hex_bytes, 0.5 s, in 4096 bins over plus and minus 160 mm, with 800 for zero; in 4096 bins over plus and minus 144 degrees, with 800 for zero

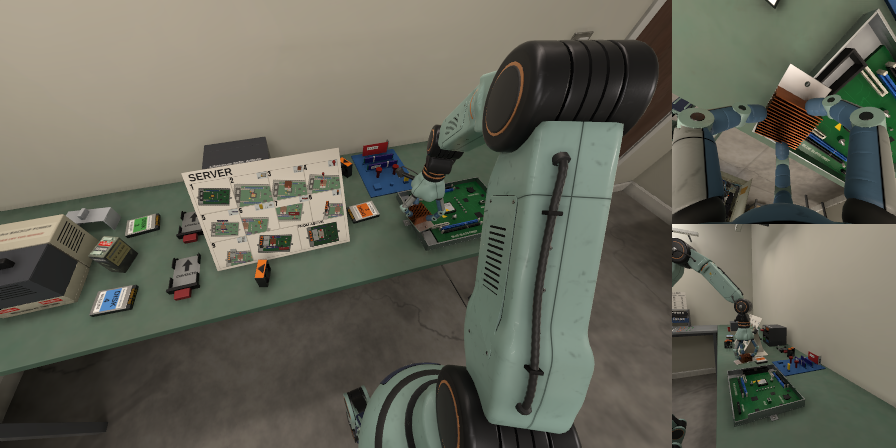R 258 600 513, -1 100 -1, 91 1 41, 52, tips 0 -30 137, 32 16 141, -33 16 142. Base. Camera 695, 0 79 61, 100 0 0

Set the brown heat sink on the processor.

8D8E8F79880180386FBD680080D8067FF80F80080B811806800800800
